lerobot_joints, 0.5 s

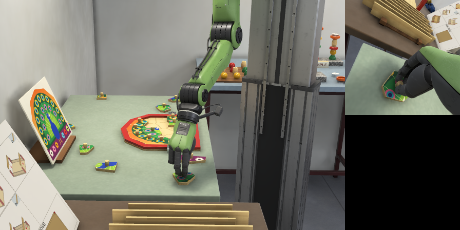R joints -1 -6 68 -31 -14, 447 -95 808, 1 -4 -100, 98 19 0, 6, tips 15 37 125, 24 59 126, 6 57 125, -10 40 66. Torso joints 935. Base. Camera 1497 469 1404, -82 -47 -34, -50 87 1
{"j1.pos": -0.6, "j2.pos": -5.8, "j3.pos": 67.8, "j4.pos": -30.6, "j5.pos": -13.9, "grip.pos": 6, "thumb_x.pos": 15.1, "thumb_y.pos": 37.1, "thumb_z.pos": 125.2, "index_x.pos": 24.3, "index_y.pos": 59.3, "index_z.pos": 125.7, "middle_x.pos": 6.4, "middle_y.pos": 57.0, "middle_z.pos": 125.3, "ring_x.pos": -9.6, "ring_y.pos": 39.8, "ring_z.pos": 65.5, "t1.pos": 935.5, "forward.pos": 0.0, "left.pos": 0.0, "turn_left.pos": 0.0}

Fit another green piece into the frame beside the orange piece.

{"j1.pos": -2.8, "j2.pos": -6.2, "j3.pos": 72.5, "j4.pos": -31.1, "j5.pos": -14.2, "grip.pos": 0, "thumb_x.pos": 15.5, "thumb_y.pos": 45.5, "thumb_z.pos": 122.9, "index_x.pos": 23.3, "index_y.pos": 55.6, "index_z.pos": 124.6, "middle_x.pos": 6.4, "middle_y.pos": 55.6, "middle_z.pos": 124.4, "ring_x.pos": -9.6, "ring_y.pos": 40.3, "ring_z.pos": 63.0, "t1.pos": 935.5, "forward.pos": 0.0, "left.pos": 0.0, "turn_left.pos": 0.0}
